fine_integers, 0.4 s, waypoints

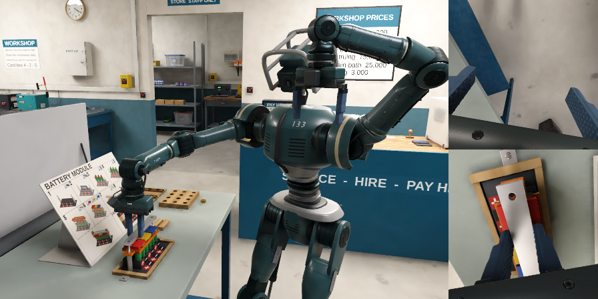R 619 -183 107, 0 -1 -100, 57 -82 1, 25. L 330 255 494, 0 0 -100, 0 100 0, 110. Base. Camera 1078 711 610, -67 -71 -23, -73 68 1
61945,-18254,10740,29924,9300,-105,2530,32955,25459,49381,-3,31415,-2,11000,0,0,0

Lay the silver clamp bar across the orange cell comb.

61920,-18232,10321,29922,9290,-56,0,32968,25467,49371,-3,31415,-2,11000,-18,-3,0
